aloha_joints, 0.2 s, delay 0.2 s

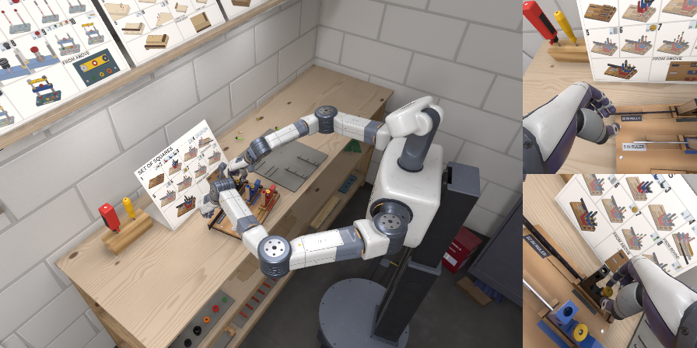R joints 81 22 -90 75 55 -60 51, 696 -62 90, -1 -1 -100, 98 18 -1, 9, tips 15 30 123, 16 64 125, 7 44 68, -9 40 60, -21 40 55. L joints 86 36 -87 77 76 -62 67, 690 153 147, -13 -40 -91, -94 -25 24, 18, tips 15 -31 124, 21 -64 125, 4 -63 125, -12 -64 122, -27 -66 110. Torso joints 728. Base. Camera 172 970 1253, 26 -67 -70, -93 -36 -1
[1.500, 0.631, -1.525, 1.335, 1.321, -1.083, 1.173, 0.19, 0.015, -0.031, 0.124, 0.021, -0.064, 0.125, 0.004, -0.063, 0.125, -0.012, -0.064, 0.122, -0.027, -0.066, 0.110, 1.412, 0.386, -1.563, 1.301, 0.952, -1.042, 0.892, 0.09, 0.015, 0.030, 0.123, 0.016, 0.064, 0.125, 0.007, 0.044, 0.068, -0.009, 0.040, 0.060, -0.021, 0.040, 0.055, 0.728, 0.000, 0.000, 0.000]

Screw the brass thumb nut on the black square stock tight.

[1.500, 0.632, -1.525, 1.335, 1.322, -1.083, 1.172, 0.19, 0.015, -0.031, 0.124, 0.021, -0.064, 0.125, 0.004, -0.063, 0.125, -0.012, -0.064, 0.122, -0.027, -0.066, 0.110, 1.381, 0.423, -1.486, 1.166, 1.430, -0.861, -0.033, 0.13, 0.015, 0.027, 0.124, 0.016, 0.066, 0.126, 0.006, 0.043, 0.072, -0.009, 0.040, 0.064, -0.021, 0.040, 0.058, 0.728, 0.000, 0.000, 0.000]
